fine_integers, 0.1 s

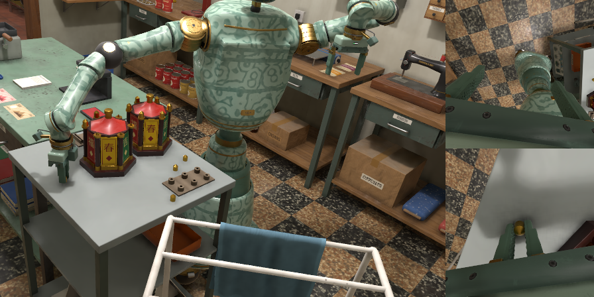R 328 -698 17, 0 0 -100, -94 35 0, 17. L 353 239 409, 0 0 -100, 0 -100 0, 110. Base. Camera 1551 -660 852, -80 33 -50, 31 94 13
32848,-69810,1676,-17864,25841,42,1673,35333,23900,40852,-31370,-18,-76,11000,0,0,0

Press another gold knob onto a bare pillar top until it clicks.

32878,-69821,2028,-17861,25851,17,46,35306,23910,40853,-31369,-17,-72,11000,-5,-16,5
